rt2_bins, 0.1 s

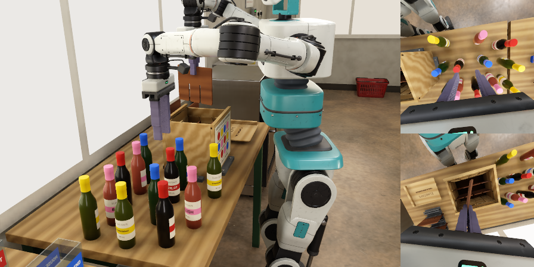R 382 -110 367, 0 0 -100, 62 79 0, 3. L 458 261 253, 0 -1 -100, 26 97 -1, 50. Base. Camera 284 1287 614, 6 -94 -34, -100 -5 -3

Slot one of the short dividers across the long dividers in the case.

0 129 146 128 128 129 141 254 128 128 128 128 128 128 155 128 128 128
